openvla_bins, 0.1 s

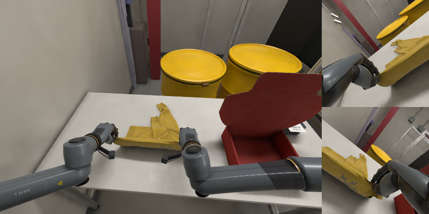R 95 154 620, 2 49 87, 9 -87 49, 0, tips 16 43 121, 24 58 125, 6 58 125, -13 52 121. L -213 140 638, 3 51 86, -8 86 -50, 0, tips 19 -44 122, 25 -60 125, 6 -57 125, -13 -52 121. Base. Head 7 46. Camera 669, 0 -70 -72

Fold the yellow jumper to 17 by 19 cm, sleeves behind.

128 128 128 128 128 128 0 128 128 128 128 128 128 128 128 128 128 128 128 128 128 128 128 128 128 0 128 128 128 128 128 128 128 128 128 128 128 128 128 128 128 128 128
